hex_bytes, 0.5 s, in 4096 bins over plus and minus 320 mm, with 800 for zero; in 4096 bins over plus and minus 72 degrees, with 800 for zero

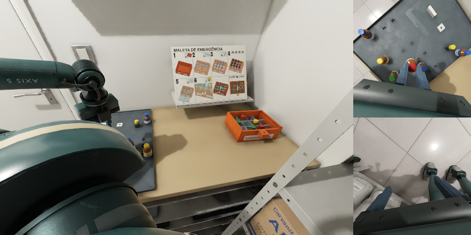R 114 836 -396, 0 100 0, -89 0 46, 110. L -263 303 366, -20 96 19, 68 0 74, 20. Base. Head 46 35. Camera 1314, 0 58 82, 100 0 0

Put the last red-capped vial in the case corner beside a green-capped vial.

80080080080080080000080B7FD7E4800800800FFF8008007FF800800
